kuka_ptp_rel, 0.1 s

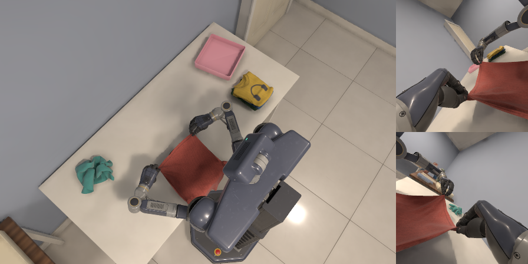R joints -9 13 43 85 69 -105 -88, 440 -147 142, 22 60 -77, 27 72 64, 0, tips 13 38 126, 20 48 125, 3 49 126, -12 47 121, -28 49 109. L joints -12 14 46 85 68 -105 -88, 441 137 145, 22 -61 -76, -25 72 -65, 0, tips 14 -41 124, 21 -48 125, 4 -50 126, -13 -47 122, -28 -49 109. Torso joints 638. Base. Camera -15 397 1747, 25 -32 -91, -76 -65 2

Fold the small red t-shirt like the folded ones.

R: PTP_REL {A1 0.14, A2 -0.02, A3 -0.11, A4 -0.16, A5 0.00, A6 0.03, A7 -0.17}
L: GRIP(0.3)
SET_torso({t1 -9.6})
